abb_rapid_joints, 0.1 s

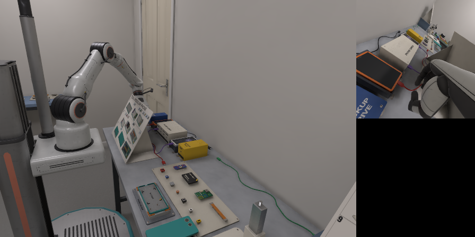R joints -46 42 86 -54 98 118, 506 309 57, 1 0 -100, -4 -100 0, 8, tips 24 46 154, 25 88 157, 9 62 105, -14 57 93, -30 56 84. Torso joints 490. Base. Camera 96 -1029 590, 42 84 -33, 90 -44 4
MoveAbsJ [-46.0,41.6,86.0,-54.3,98.3,118.1], vmax, fine, tool0;
g_MoveTo 7.7;
Set_thumb [23.9,45.6,154.3];
Set_index [25.2,87.6,156.8];
Set_middle [9.1,61.6,105.2];
Set_ring [-13.9,56.5,93.0];
Set_little [-30.4,55.6,84.3];
Set_torso [489.6];
Set_base [0.0,0.0,0.0];

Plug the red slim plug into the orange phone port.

MoveAbsJ [-44.5,43.6,83.9,-53.7,96.4,116.5], vmax, fine, tool0;
g_MoveTo 7.9;
Set_thumb [23.4,45.9,154.3];
Set_index [25.9,88.0,156.6];
Set_middle [8.7,61.8,105.3];
Set_ring [-14.0,56.7,93.5];
Set_little [-29.6,55.7,84.1];
Set_base [0.1,0.0,0.0];
